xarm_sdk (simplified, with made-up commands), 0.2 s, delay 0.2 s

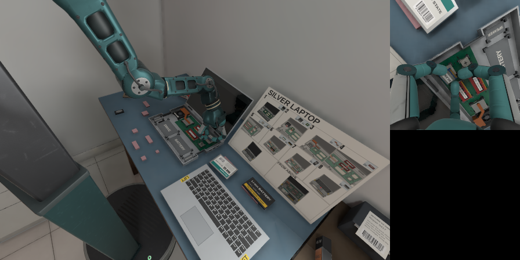R 357 -235 829, -20 1 -98, -10 99 3, 27, tips 0 -26 137, 13 8 133, -21 12 137. Base. Camera -140 -401 1419, 63 29 -72, 49 -87 8
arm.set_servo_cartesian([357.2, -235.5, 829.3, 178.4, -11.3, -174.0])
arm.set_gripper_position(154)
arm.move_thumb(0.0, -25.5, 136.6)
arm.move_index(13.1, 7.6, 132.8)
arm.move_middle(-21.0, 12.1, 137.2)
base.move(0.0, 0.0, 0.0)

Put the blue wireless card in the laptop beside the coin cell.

arm.set_servo_cartesian([357.6, -234.9, 822.2, 178.7, -11.3, -174.1])
arm.set_gripper_position(81)
arm.move_thumb(0.0, -22.0, 135.1)
arm.move_index(17.1, 9.6, 134.8)
arm.move_middle(-17.0, 8.1, 134.2)
base.move(0.1, 0.0, 0.0)
